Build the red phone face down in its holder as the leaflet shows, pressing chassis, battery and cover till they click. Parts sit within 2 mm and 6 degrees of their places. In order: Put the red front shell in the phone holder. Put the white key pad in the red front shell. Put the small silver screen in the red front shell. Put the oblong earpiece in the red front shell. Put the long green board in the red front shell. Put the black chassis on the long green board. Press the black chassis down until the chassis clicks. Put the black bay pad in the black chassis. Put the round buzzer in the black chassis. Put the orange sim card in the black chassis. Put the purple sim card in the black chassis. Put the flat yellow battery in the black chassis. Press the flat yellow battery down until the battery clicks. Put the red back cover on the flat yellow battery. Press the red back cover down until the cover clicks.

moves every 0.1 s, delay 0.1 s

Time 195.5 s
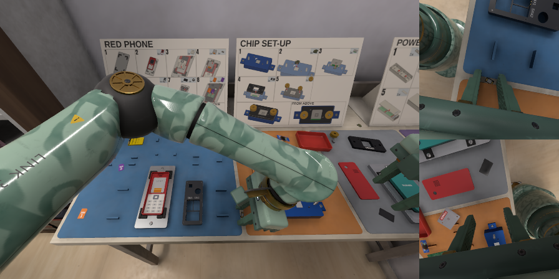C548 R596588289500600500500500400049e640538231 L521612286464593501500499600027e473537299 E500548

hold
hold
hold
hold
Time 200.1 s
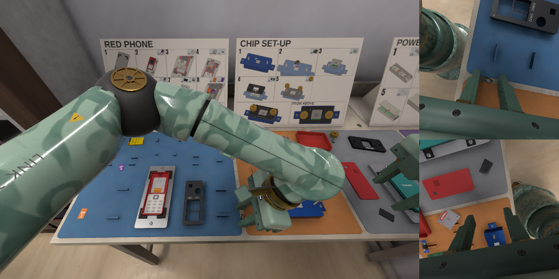C548 R596588289500600500500500400049e640538231 L521610285461592499499500600030e474536298 E500548

hold
hold
hold
hold
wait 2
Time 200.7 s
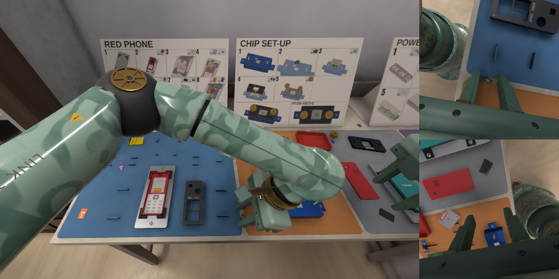C548 R596588289500600500500500400049e640538231 L521610285461592499499500600030e474536298 E500548

hold
hold
hold
hold
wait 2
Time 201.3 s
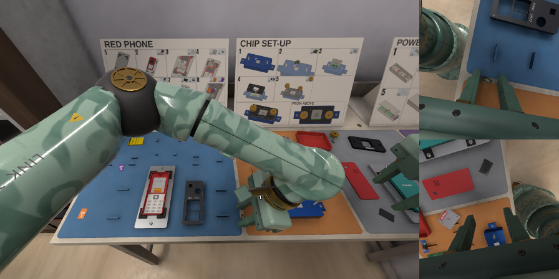C548 R596588289500600500500500400049e640538231 L521610285461592499499500600030e474536298 E500548

hold
hold
hold
hold
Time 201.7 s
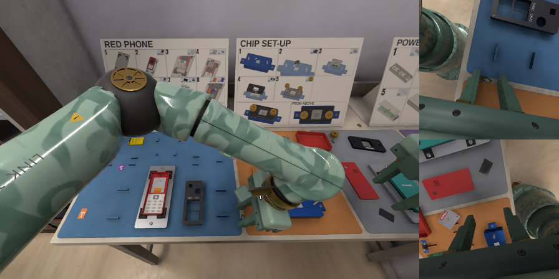C548 R596588289500600500500500400049e640538231 L521610285461592499499500600030e474536298 E500548

hold
hold
hold
hold
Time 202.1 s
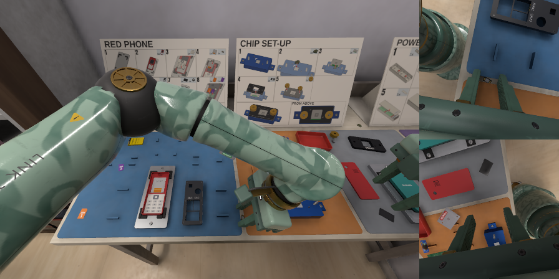C548 R596588289500600500500500400049e640538231 L521610285461592499499500600030e474536298 E500548

hold
hold
hold
hold
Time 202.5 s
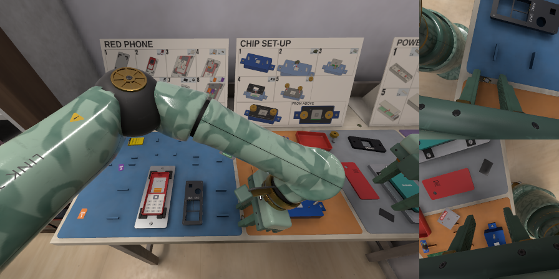C548 R596588289500600500500500400049e640538231 L521610285461592499499500600030e474536298 E500548

hold
hold
hold
hold
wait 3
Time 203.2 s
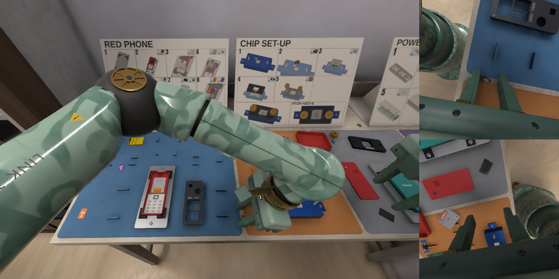C548 R596588289500600500500500400049e640538231 L521610285461592499499500600030e474536298 E500548

hold
hold
hold
hold
hold
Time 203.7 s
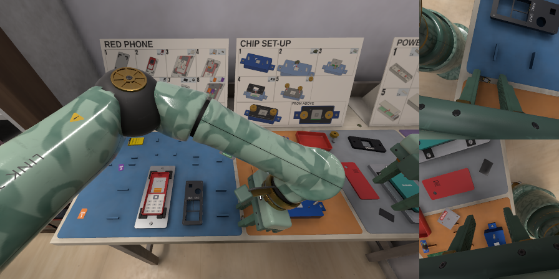C548 R596588289500600500500500400049e640538231 L521610285461592499499500600030e474536298 E500548

hold
hold
hold
hold
hold
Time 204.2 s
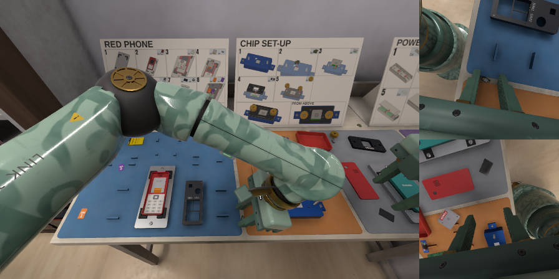C548 R596588289500600500500500400049e640538231 L521610285461592499499500600030e474536298 E500548

hold
hold
hold
hold
hold
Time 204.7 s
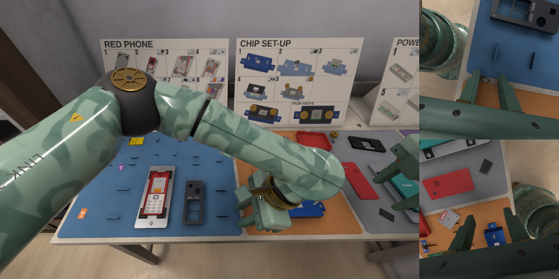C548 R596588289500600500500500400049e640538231 L521610285461592499499500600030e474536298 E500548

hold
hold
hold
hold
hold
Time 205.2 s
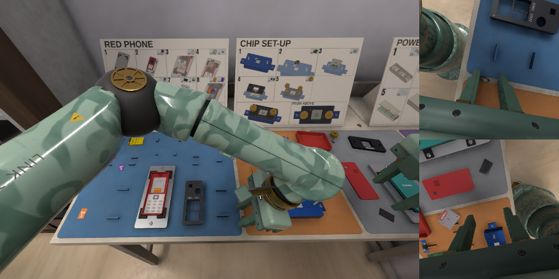C548 R596588289500600500500500400049e640538231 L521610285461592499499500600030e474536298 E500548

hold
hold
hold
hold
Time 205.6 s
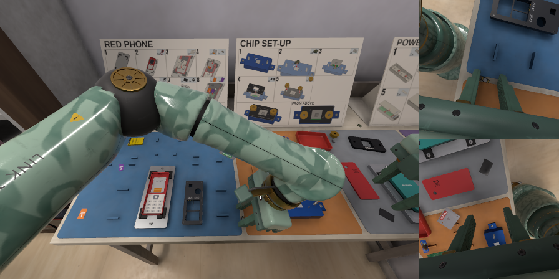C548 R596588289500600500500500400049e640538231 L521610285461592499499500600030e474536298 E500548

hold
hold
hold
hold
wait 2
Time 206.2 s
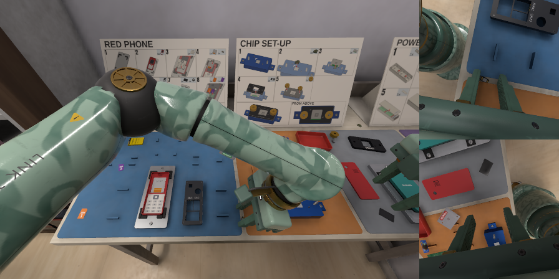C548 R596588289500600500500500400049e640538231 L521610285461592499499500600030e474536298 E500548

hold
L500501497
L500502494
L499502494
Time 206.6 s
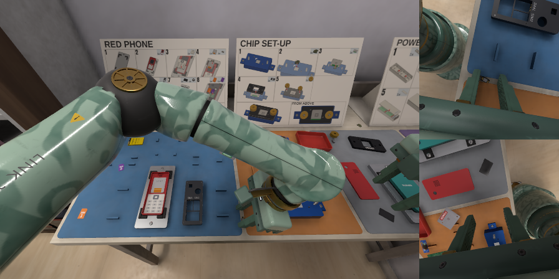C548 R596588289500600500500500400049e640538231 L521610284461592500499500600030e475536298 E500548

L499502496
L500502498
L500502499
L500502499
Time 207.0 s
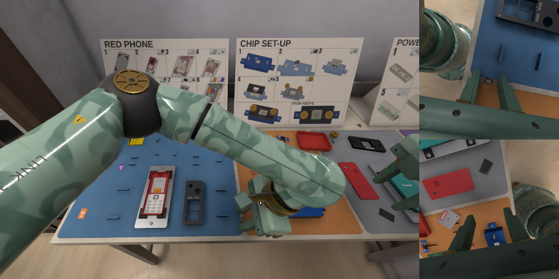C548 R596588289500600500500500400049e640538231 L520611283461592500499500600030e475536298 E500548

hold
hold
L500500500
hold
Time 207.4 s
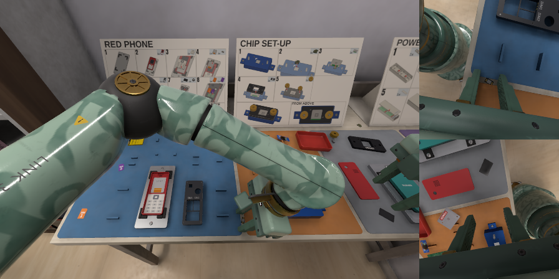C548 R596588289500600500500500400049e640538231 L520612283461592499499500600030e475537298 E500548

hold
hold
hold
hold
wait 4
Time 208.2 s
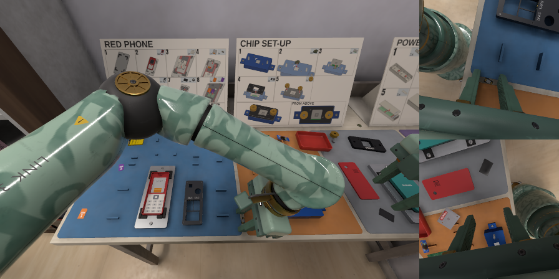C548 R596588289500600500500500400049e640538231 L520612283461592500499500600030e475537298 E500548

hold
hold
hold
hold
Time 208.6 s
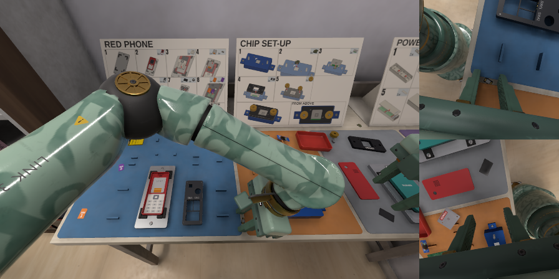C548 R596588289500600500500500400049e640538231 L520612283461592500499500600030e475537298 E500548

hold
hold
hold
hold
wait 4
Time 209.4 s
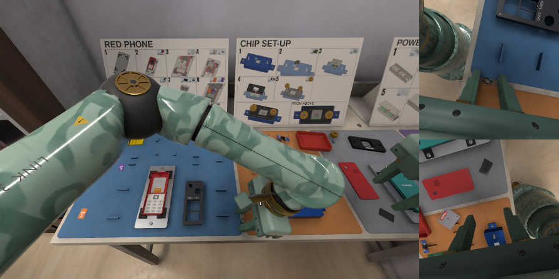C548 R596588289500600500500500400049e640538231 L520612283461592500499500600030e475537298 E500548

hold
hold
hold
hold
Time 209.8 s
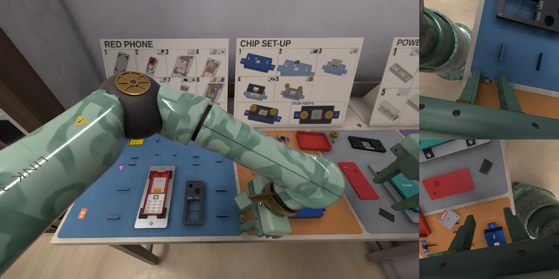C548 R596588289500600500500500400049e640538231 L520612283461592500499500600030e475537298 E500548

hold
hold
hold
hold
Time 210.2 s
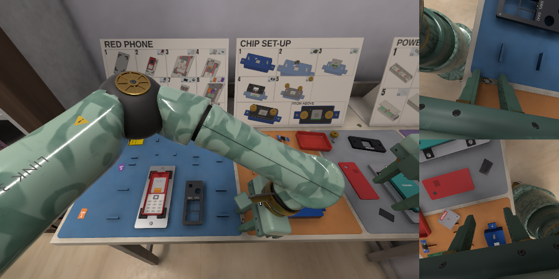C548 R596588289500600500500500400049e640538231 L520612283461592500499500600030e475537298 E500548

hold
hold
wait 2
L499500497
L499500495
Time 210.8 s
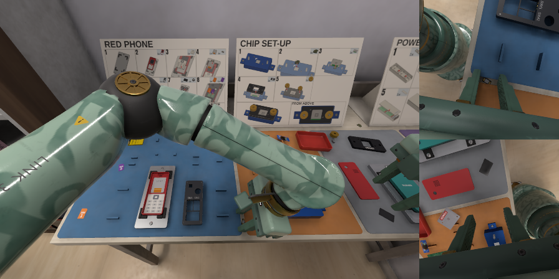C548 R596588289500600500500500400049e640538231 L520612283461592500499500600030e475537298 E500548

hold
L500501498
hold
hold
L500501499499500500497
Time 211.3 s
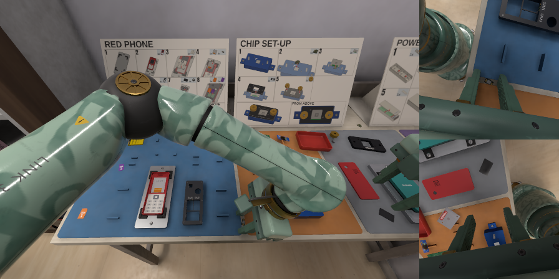C548 R596588289500600500500500400049e640538231 L520612282461592500499500600030e475537298 E500548

L500501499499500500496
hold
L500501498500500500497
hold
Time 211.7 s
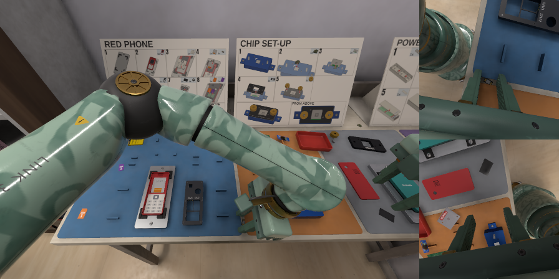C548 R596588289500600500500500400049e640538231 L520612282461592500499500600024e475537298 E500548

L500501498499500500497
hold
L500501499499500500497
hold
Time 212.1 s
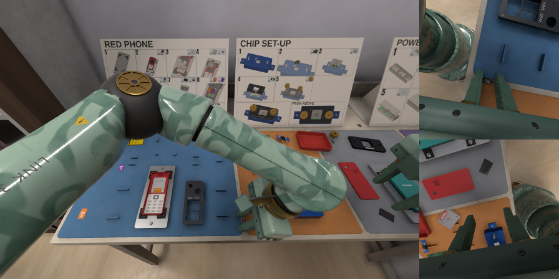C548 R596588289500600500500500400049e640538231 L520612282461592500499500600019e476537298 E500548

L500501498500500500497
hold
L499501498499500500497
hold
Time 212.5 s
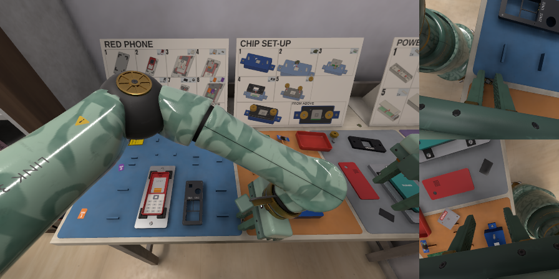C548 R596588289500600500500500400049e640538231 L520612282461592500499500600016e476536297 E500548

hold
L500501498500500499496
L500501498500500500508
hold
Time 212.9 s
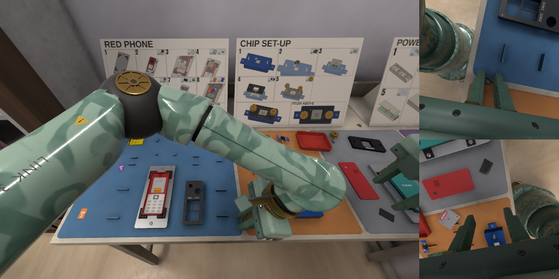C548 R596588289500600500500500400049e640538231 L520612282461592500499500600016e475537298 E500548

hold
hold
hold
L499500499
